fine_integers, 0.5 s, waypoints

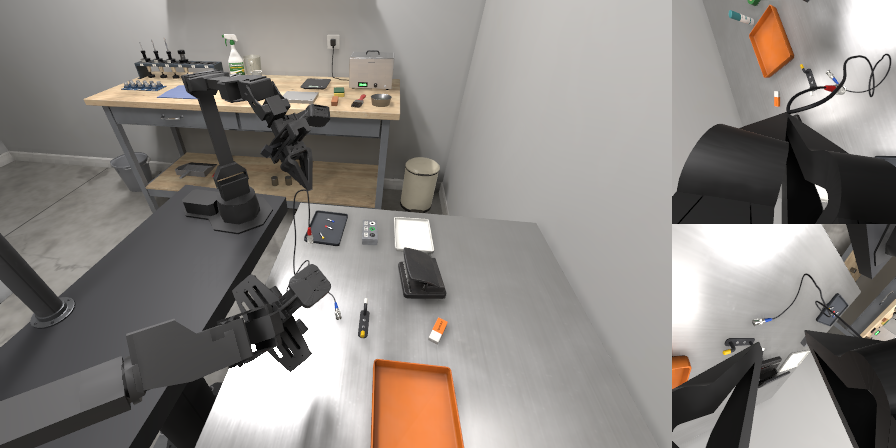R 417 18 1003, 2 71 -70, -75 47 46, 36. L 405 207 1156, 56 -39 -74, -55 49 -67, 0. Camera 576 -293 1478, -18 76 -63, 98 22 -1
41722,1751,100330,-10730,23955,9950,3600,40529,20683,115591,-11154,23819,-8894,0

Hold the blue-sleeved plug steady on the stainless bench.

45772,9079,93854,-16401,17464,5631,3600,40305,21008,115818,-11458,23758,-8906,0
